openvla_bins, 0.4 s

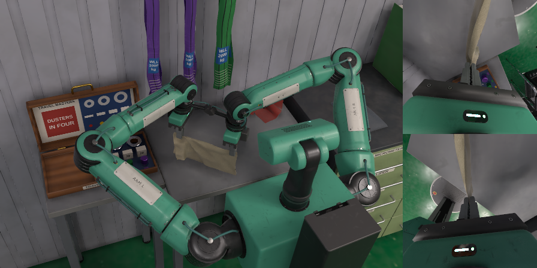R 108 60 1579, -2 72 70, 36 -65 67, 2. L -75 0 1628, -7 70 71, -37 64 -68, 2. Base. Camera 1282, 3 -71 -70

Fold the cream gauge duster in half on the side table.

127 146 141 126 127 129 0 124 147 135 135 113 143 0 128 128 128
